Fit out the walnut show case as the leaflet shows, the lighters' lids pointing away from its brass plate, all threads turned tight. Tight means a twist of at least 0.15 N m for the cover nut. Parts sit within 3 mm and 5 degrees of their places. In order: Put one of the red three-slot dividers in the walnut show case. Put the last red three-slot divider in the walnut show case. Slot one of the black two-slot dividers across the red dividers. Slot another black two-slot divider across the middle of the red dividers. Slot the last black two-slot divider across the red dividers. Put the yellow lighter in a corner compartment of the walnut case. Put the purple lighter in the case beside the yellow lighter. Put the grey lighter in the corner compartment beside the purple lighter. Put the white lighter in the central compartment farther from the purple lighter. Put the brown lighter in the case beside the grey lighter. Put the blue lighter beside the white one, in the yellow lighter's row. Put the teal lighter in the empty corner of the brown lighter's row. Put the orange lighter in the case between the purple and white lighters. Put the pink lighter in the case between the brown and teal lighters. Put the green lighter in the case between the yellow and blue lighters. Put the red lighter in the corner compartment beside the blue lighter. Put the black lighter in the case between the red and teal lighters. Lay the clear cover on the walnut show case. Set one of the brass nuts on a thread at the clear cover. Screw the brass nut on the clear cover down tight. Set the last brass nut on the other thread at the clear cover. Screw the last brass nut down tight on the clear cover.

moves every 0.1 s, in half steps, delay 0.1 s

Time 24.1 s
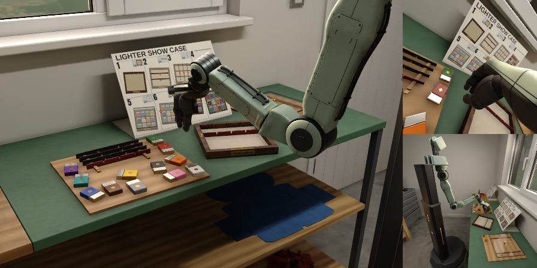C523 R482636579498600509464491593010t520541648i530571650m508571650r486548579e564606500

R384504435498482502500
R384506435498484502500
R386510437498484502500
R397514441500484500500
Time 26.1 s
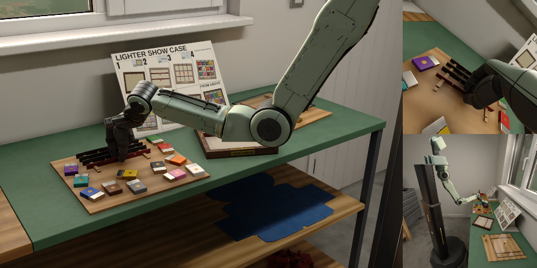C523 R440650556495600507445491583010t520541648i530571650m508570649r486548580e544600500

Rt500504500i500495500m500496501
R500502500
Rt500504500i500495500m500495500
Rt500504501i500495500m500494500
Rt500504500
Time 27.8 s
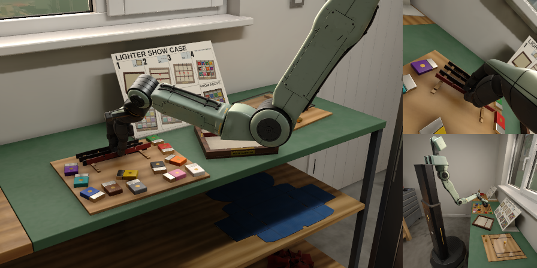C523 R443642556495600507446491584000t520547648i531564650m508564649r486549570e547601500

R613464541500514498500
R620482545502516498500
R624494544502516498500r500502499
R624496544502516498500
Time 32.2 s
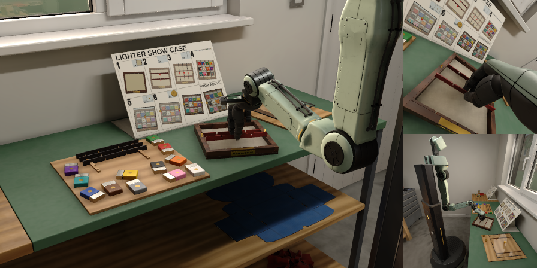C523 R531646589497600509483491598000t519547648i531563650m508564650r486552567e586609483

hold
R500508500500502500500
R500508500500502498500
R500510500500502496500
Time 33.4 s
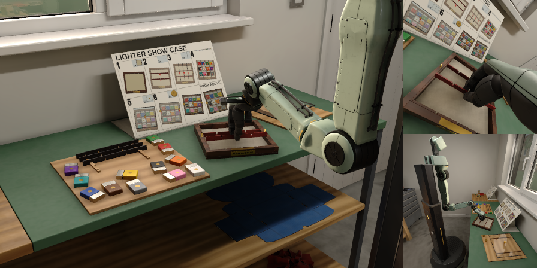C523 R531647589497600509485490598000t520546648i531563650m508564650r486552567e586609482

hold
hold
hold
hold
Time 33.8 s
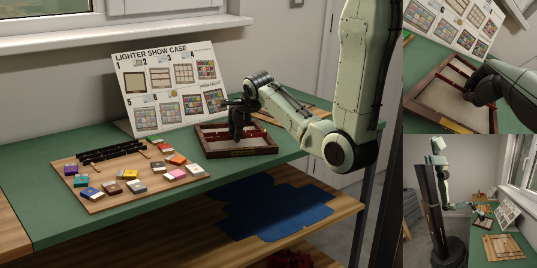C523 R531648589498600509485491598000t521546649i531563650m508564650r486552567e586609482

R500504498500502496500
R500508498501502494500
R498510500501500494500
R498510500501500492500
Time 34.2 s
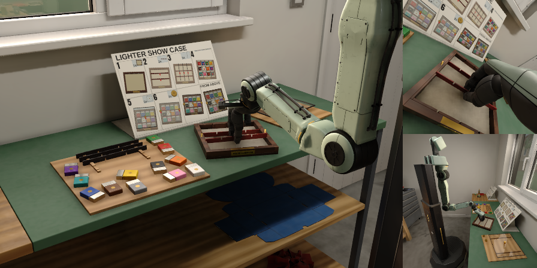C523 R531650589501600510485491598000t521546649i531563650m508564650r486552567e586609483

R500508500t501513496i499494498
R500510500t501510497i499496498m500496498
Rt500503499i499498499m500499499
R500512500t500499500i499500500m500501500
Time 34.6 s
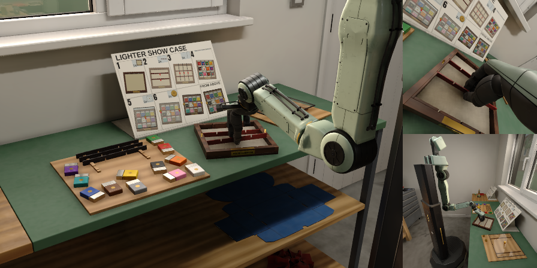C523 R531650589503599510485490598000t521547648i531564650m509565650r486552567e586609484

hold
Rt500498500i500501500
Rm500501499
R502510500t501495500i500503499m500503499
Rt501493501i500504500m500504500
Rt501492501
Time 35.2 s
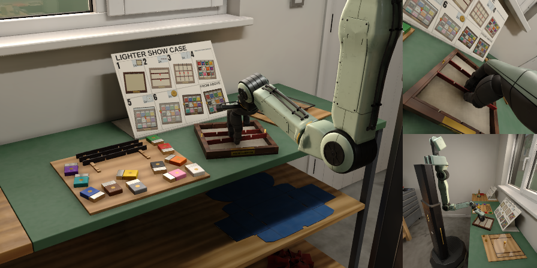C523 R531650589503599510485491598002t520546647i530566649m509568649r486552567e586609483

Rt501492502i500501500
Rt501491502
hold
Rt501490503
Rt501489503
hold
R502508498498500500500t501488503
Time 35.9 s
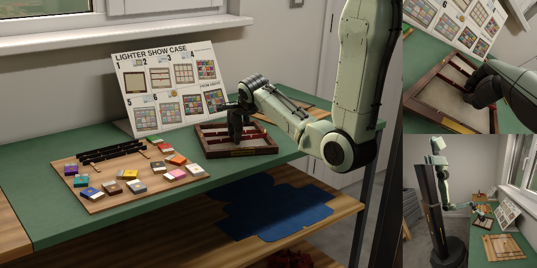C523 R531650589503599510485490598006t521544647i530568649m509570650r486552567e586609484

R502500496496496504500
R501492494495492509500t499491502m500498500r500496513
R502494496t498498500i500497500m500495500
Rt498504499m500495500
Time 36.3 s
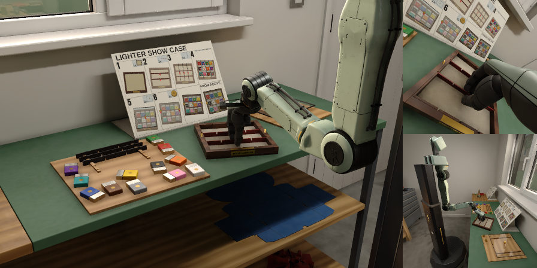C523 R531649588499600508482492598014t520535650i530568650m509568650r486548577e586610483

Ri500496500m500494500
Ri500500501m500499499
Rt500505499i500499500m499498499r500500499
Rt501509498i499498499m499496498r500500497
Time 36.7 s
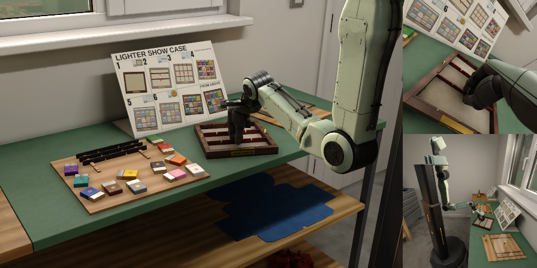C523 R531649588499600508482492598006t520541648i531566650m508566650r486548580e586609483

Rt501513496i499495497m499494497r500500496
Rr500500496
Rt500508498i499495498m500493497r500500496
Rr500500497
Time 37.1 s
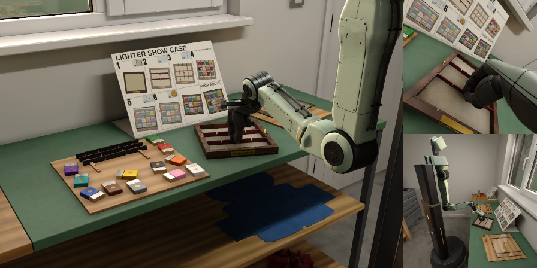C523 R531649588499600508482492598000t520547647i530565649m508564649r486548575e586609483

Rt501507498r500501497
Rr500501497
Rr500501497
hold
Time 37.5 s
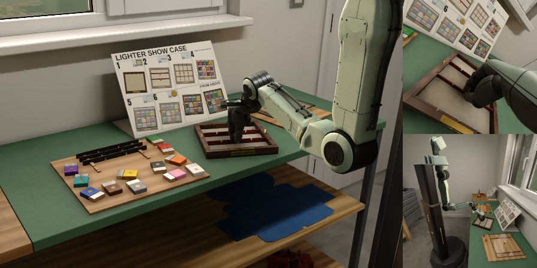C523 R531649588499600508482492598000t520547647i530565649m509564650r486549571e586609483

R500498498r500501497
R500492498
R500484498
R500478498r500502499
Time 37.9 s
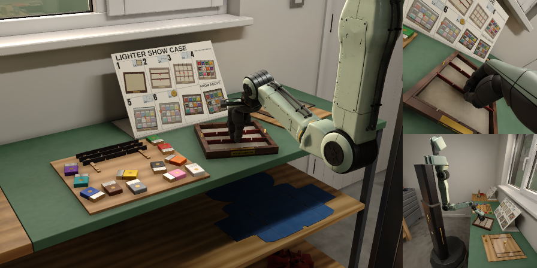C523 R531647588499600508482492598000t520547647i530565649m509564650r486550568e586609483

R500478500
R502486500500500504500
R504496502501500506500t501506498i500497499
Rt501505499
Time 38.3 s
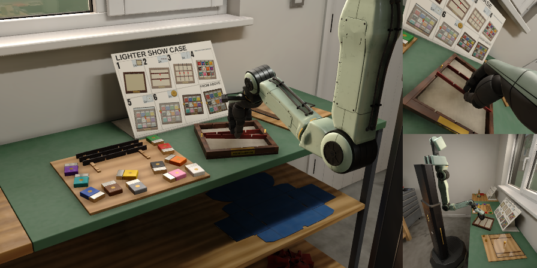C523 R531645588497600508482491598000t520546647i530564649m509564650r486552568e586609483

Rt501506498
R500500500t501508498m499494497
hold
R500500500502502500500t501506498i500498500m499495498
R500502500
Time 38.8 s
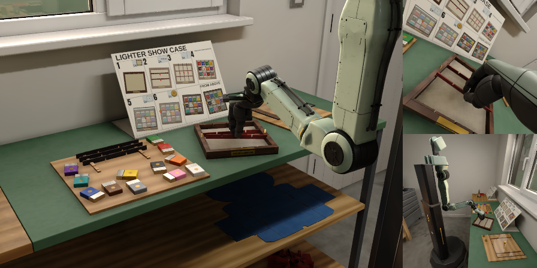C523 R531645588496600508482491598000t520546648i530564649m509563650r486552568e586609482

R500506500502504500500
R500506502i499497499
R500506502
hold
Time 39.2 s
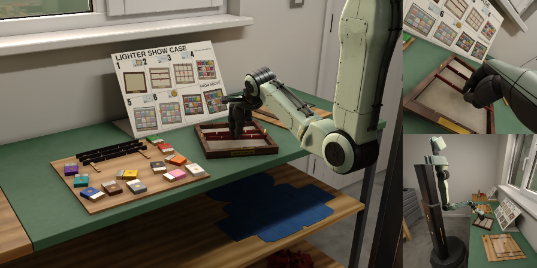C523 R531646589497599510484490598000t520546647i531563649m508563650r486552568e586609482

hold
R500502500
R500502498
R500502498
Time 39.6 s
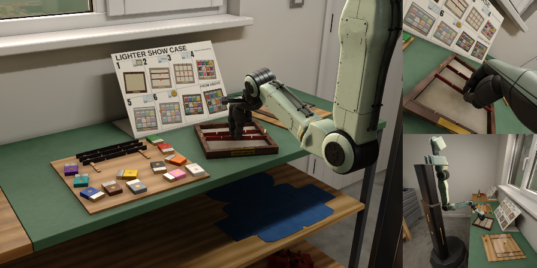C523 R531646589497599510484490598000t520546647i530563649m508563650r486552568e586609482

R500504500
R498504500
R498504500500500502500
R498504500t500504499i500497499
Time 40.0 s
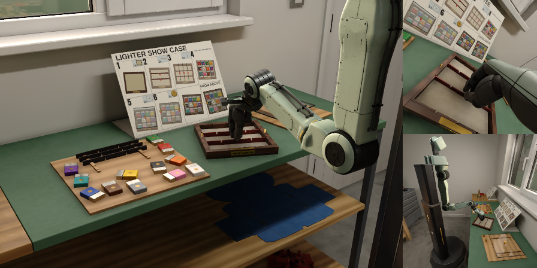C523 R531647589496599510484490598000t521549647i530562649m508560649r486552568e586609482

Rt500505499m500498499
Rt499497502i501500501m500502501r500496512
R498502500t499499502i500500501
Rt499500501
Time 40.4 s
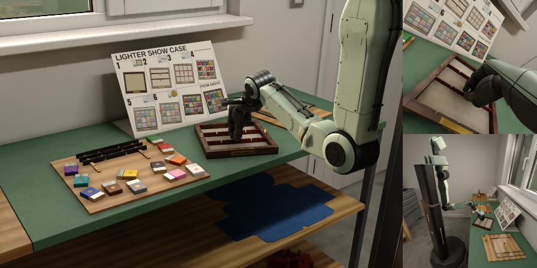C523 R531647589496599510484490598000t520547648i531562650m508561649r486548577e586609482

hold
R502502500498500502500t500503499i499498499m500498499r500501500
R502504500t500504499i499497499m500497499r500501497
Rt500505499i499497499
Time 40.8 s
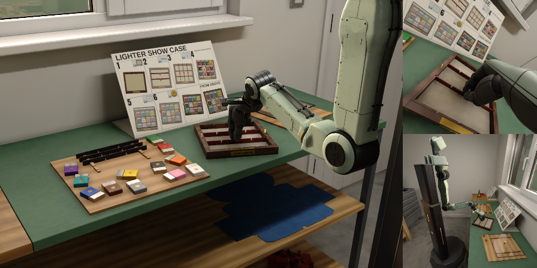C523 R531648589495599509484490598000t520548648i530561650m508561649r486549579e586609482

Rr500500496
Rt501505498i500497499m500497499r500500497
hold
Rr500501498
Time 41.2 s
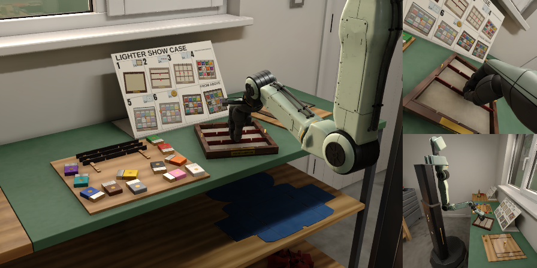C523 R531648589495599509484490598000t520548648i531561650m508561649r486549574e586609482

R502500500497502506500
R504496500495504513500
R504498498497504510500t500505499
R502498496498504504500
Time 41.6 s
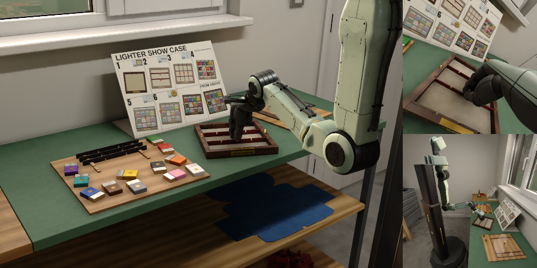C523 R531647588489599507487491599000t520549648i531561650m508561649r486550573e587609481

R500502496500502502500t500506498
R500504498500500502500t500506498i499496499m499496498r500500499
R500504498498500502500t501507497r500500498
R500506498t501508497m499495498r500501497
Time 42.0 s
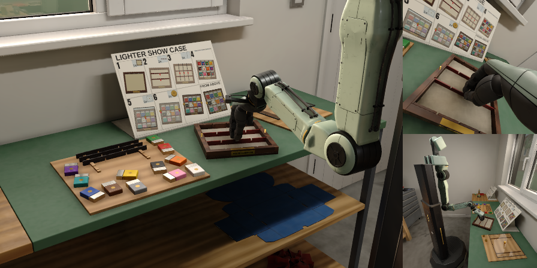C523 R531647588487599507488491599000t520549648i531560650m508561649r486550572e587609481

Rt501509497i498495498
R500506498t501506498i499496498m500496498r500501497
Rt500501500i500499500m500498500
R500506496500502500500i500499500r500499500
R500508496r500499502
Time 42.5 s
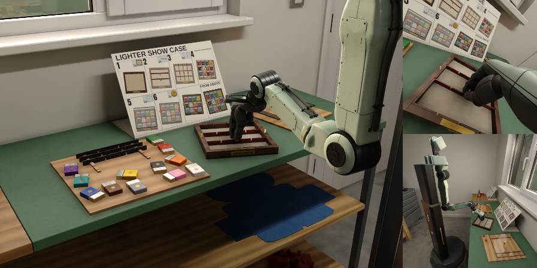C523 R531647588487599508488491599000t520548648i531561650m508561649r486551569e587609480

R502510498498500502500i499499499m500499500r500499503
Rr500500503
hold
Rm500499500
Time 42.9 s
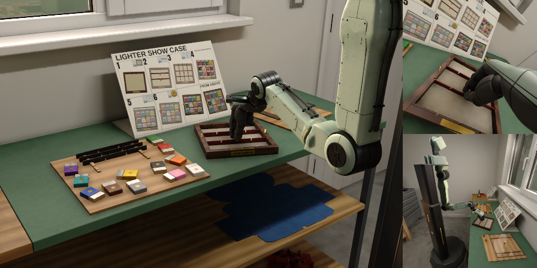C523 R531647588486599508488491599000t519548648i530561650m508561649r486550572e587609480

hold
R500500500500500500500
hold
Rm500499500
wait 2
R492474499
R477450495500498500500
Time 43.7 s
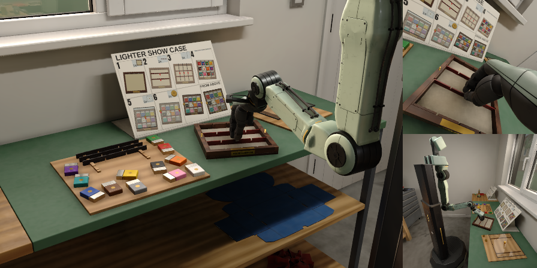C523 R530645588486599508488491599000t519548648i530561650m508561650r486550573e587609481

R438452483500490498500t500500499i500501500m500502500r500499502
R398468471500484496500t500496500i500506500m500506500r500499505
R377480466499484494500t500494500i501509500m500509500r500499506
R373488466500484496500t500494501i500508500m500508500r500499505
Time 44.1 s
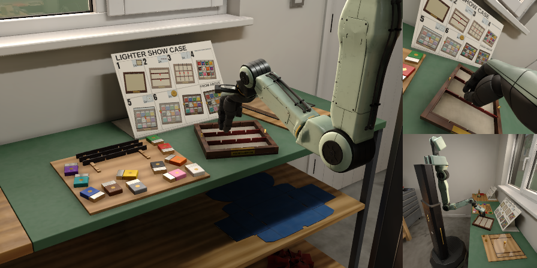C523 R515637584488599507480491598000t519547648i530564650m508564649r486549576e582609488

R373494466500482496500
R375496464500482496500
R375496464500482496500
R377500464500482498500
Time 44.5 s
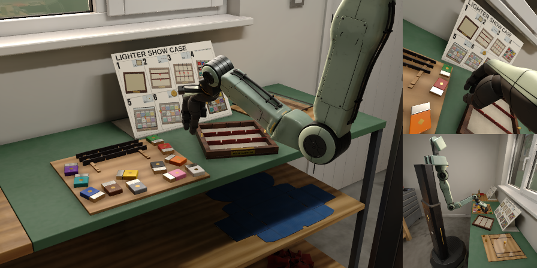C523 R487636576492599506468491594009t519542649i530570650m508570649r486548579e569608496

R375502464502482498500
R375504466502482498500
R375506466500482498500
R377510466502482498500
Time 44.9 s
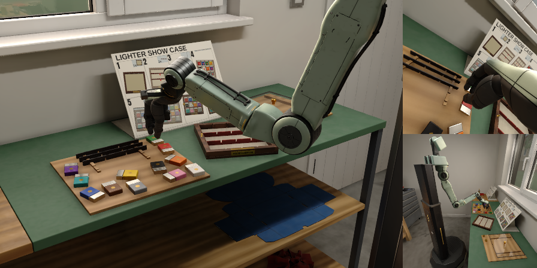C523 R460637568494600506455492589010t519542649i530570650m508571649r486548579e552603502

R390514468502484498500
R408518474502486498500
R444524484
R479528494500496502500
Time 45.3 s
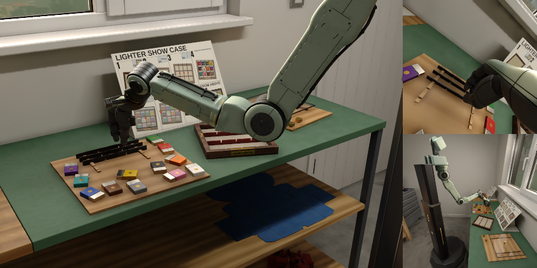C523 R437640562497600507446493584010t519542649i530570650m508571649r486548579e538597503

R498520500
hold
hold
hold
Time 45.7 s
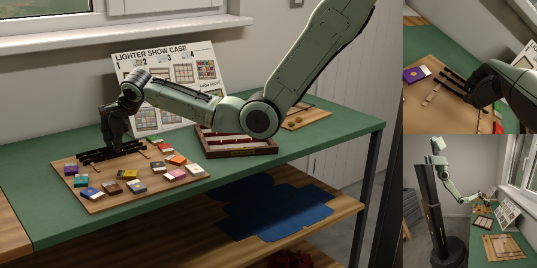C523 R436643561496600507445492583010t519542649i530570650m508571649r486548579e539597503

hold
R502514502
R502526502
R502526502
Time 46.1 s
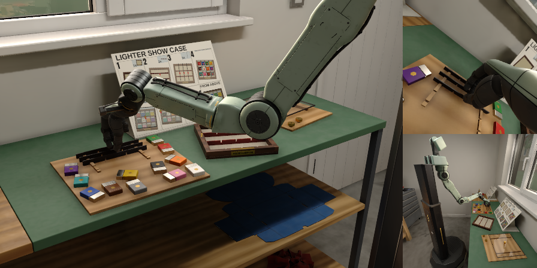C523 R437646562496600507445492583010t519542649i530570650m508571649r486548579e539597503

R500520500
R500514500
R500508500
hold
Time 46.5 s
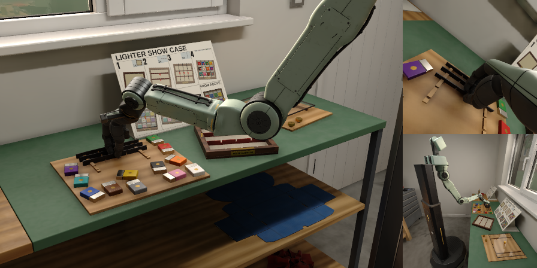C523 R436649562496600507445492583009t519542649i530570650m508570649r486548579e539597503

Rm500501501
Rt500502500i500499500m500500501
Rt500506500i500496500m500497501
R500504500498500500500m500496500
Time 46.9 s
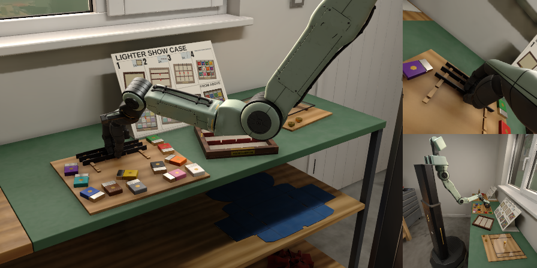C523 R437650562496600507445492583006t519544649i530569650m508569650r486548579e539597503

Rt500505500i500496500m500495500
Rt500501500i500495500m500498500
Rt500500499m500501500
Rt500504499i500500499m500499500
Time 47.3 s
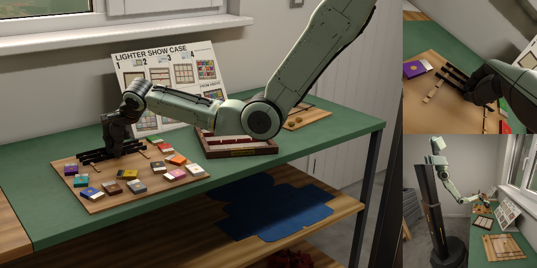C523 R437650562495600506445492583001t519545649i531565650m508566650r486548579e539597503

Rt501509497i499499498m500497498r500500498
Rt501514496i499497498m500494498r500500496
R500500500t501514495i499495498m499494497
R500480500t501513496r500500496
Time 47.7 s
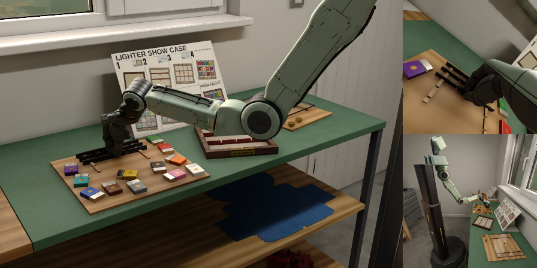C523 R437650562496600506445492583000t519548648i531566649m508565650r486548576e539597503

R502454502r500500497
R526442513500490500500i499494498r500501497
R561444525500474500500r500501497
R586458534500464500500
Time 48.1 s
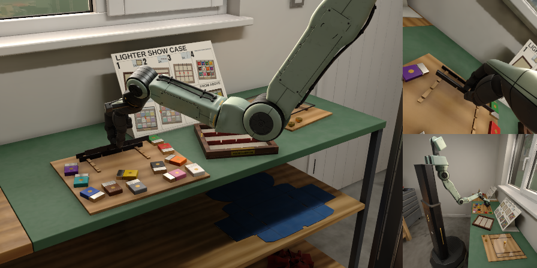C523 R445638565495600506435492575000t519548649i531566649m508565650r486549572e545600504

R599474541500460500500r500501497
R606488544500456500500
R606494544502456500500r500501497
R606496544502456500500
